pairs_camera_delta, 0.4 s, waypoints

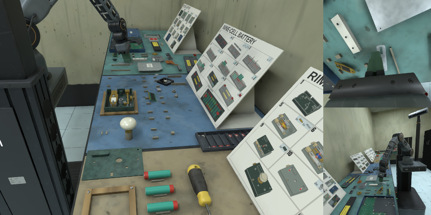R -193 -273 1216, 18 78 60, -9 62 -78, 0. Base. Camera 1225, 4 -86 -51

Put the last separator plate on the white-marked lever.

position x=-1 y=+9 z=+5 rotation rx=+0.1 ry=+0.0 rz=+0.0 grip=+1 | base forward=+1 left=+0 turn_left=+0.0
